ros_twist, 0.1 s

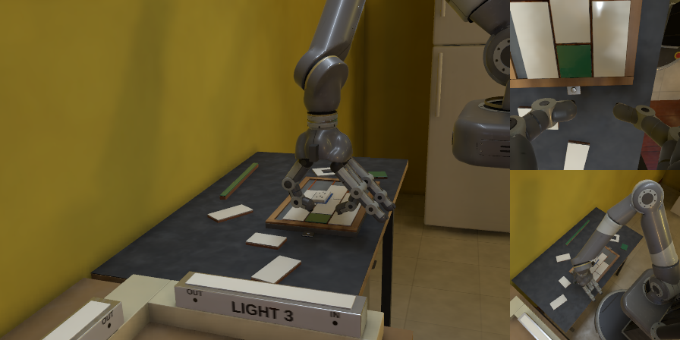R 397 200 60, -2 0 -100, -100 -3 2, 45, tips 0 -35 158, 30 124 157, 0 33 160, -30 123 159. Base. Camera 50 1175 462, 44 -85 -29, -89 -45 -5

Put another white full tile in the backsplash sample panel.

twist: {linear: {x: 0.046, y: 0.279, z: -0.004}, angular: {x: -0.01, y: 0.02, z: -0.23}}
gripper: {position: 0.045}
thumb: {thumb_x: 0.000, thumb_y: 0.000, thumb_z: 0.000}
index: {index_x: 0.000, index_y: 0.000, index_z: 0.000}
middle: {middle_x: 0.000, middle_y: 0.000, middle_z: 0.000}
ring: {ring_x: 0.000, ring_y: 0.000, ring_z: 0.000}
cmd_vel: {linear: {x: 0.000, y: 0.000}, angular: {z: 0.00}}
